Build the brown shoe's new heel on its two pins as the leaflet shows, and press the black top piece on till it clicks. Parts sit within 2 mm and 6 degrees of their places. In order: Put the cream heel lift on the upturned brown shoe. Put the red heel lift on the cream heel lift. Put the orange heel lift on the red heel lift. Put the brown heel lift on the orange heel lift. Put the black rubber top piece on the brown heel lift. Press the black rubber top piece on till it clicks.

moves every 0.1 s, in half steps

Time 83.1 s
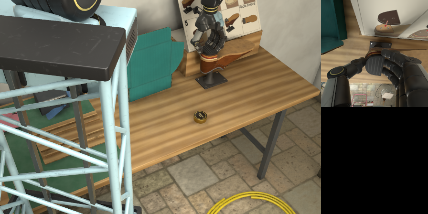C542 R552726598503600503585496552045t500466675i530526675m500534678r470532677e506576526

R501504496
R501500496
R503500496
Ri500499500m500484496
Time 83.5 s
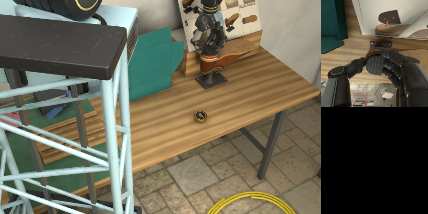C542 R552725598503600502585496552045t500467675i530523675m500535678r470533678e506575526

hold
R502500498
hold
Rt500516495m500487497r500490498
Rt500505499m500496499r500496499
Rt500499500i500501500m500501500r500501500
hold
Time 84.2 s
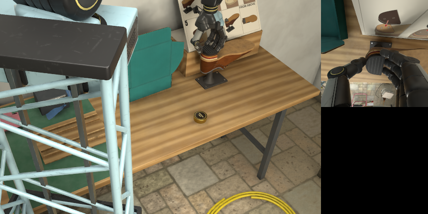C542 R552725598503600502585497552048t500465675i530523676m500537678r470534678e506575526

R502500498t500499500i500502500m500501500r500501500
hold
Rt500498500i500504500m500503500r500503500
Rt500493500i500512501m500507500r500506500
